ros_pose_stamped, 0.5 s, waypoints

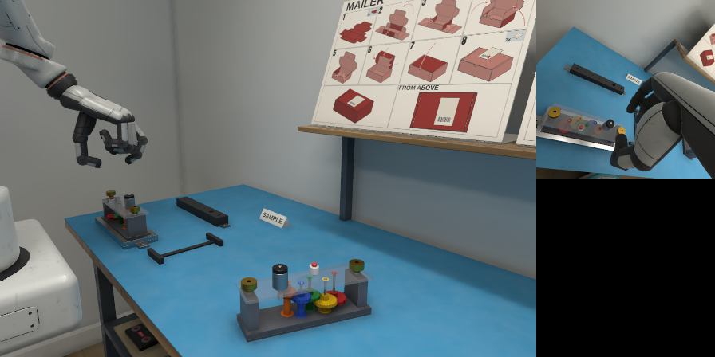R 370 330 182, 3 -1 -100, 96 -26 3, 30, tips 23 30 156, 23 103 158, 9 62 105, -14 58 93, -30 56 85. Base. Camera 93 -605 361, 61 76 -23, 78 -62 -1
pose: {position: {x: 0.3701, y: 0.3295, z: 0.1823}, orientation: {x: 0.794, y: 0.607, z: 0.007, w: 0.014}}
gripper: {position: 0.0303}
thumb: {thumb_x: 0.0231, thumb_y: 0.0305, thumb_z: 0.1563}
index: {index_x: 0.0232, index_y: 0.1025, index_z: 0.1582}
middle: {middle_x: 0.0090, middle_y: 0.0615, middle_z: 0.1052}
ring: {ring_x: -0.0139, ring_y: 0.0576, ring_z: 0.0931}
little: {little_x: -0.0305, little_y: 0.0557, little_z: 0.0847}
base: {forward: 0.0000, left: 0.0000, turn_left: 0.000}

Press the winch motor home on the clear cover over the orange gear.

finished: true
